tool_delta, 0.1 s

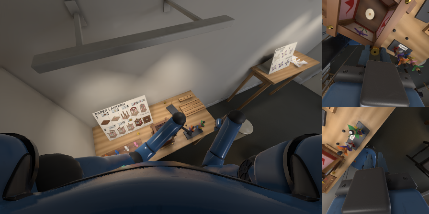R 393 708 269, 6 99 9, 98 -3 -22, 18. L 99 754 261, 0 100 0, 71 0 70, 33. Base. Camera 965, 0 84 54, 100 0 0

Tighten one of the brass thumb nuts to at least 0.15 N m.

L500500501500500501467 B500500500
